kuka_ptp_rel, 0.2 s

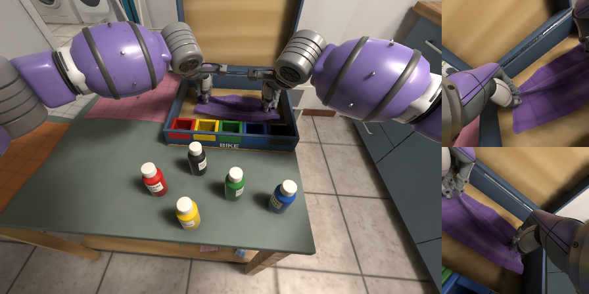R joints 110 32 -81 90 47 -71 60, 641 -87 28, 0 0 -100, 100 4 0, 0, tips 15 37 126, 20 52 126, 4 51 126, -13 47 122. L joints 114 31 -87 84 50 -64 57, 665 93 29, 2 0 -100, -100 7 -2, 0, tips 15 -36 125, 21 -51 126, 5 -50 125, -12 -47 121. Torso joints 319. Base. Head 5 52. Camera 189 7 393, 61 5 -79, 9 -100 0

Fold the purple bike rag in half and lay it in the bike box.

L: PTP_REL {A1 0.10, A2 -0.44, A3 0.06, A4 -0.56, A5 0.35, A6 -0.42, A7 -0.02}
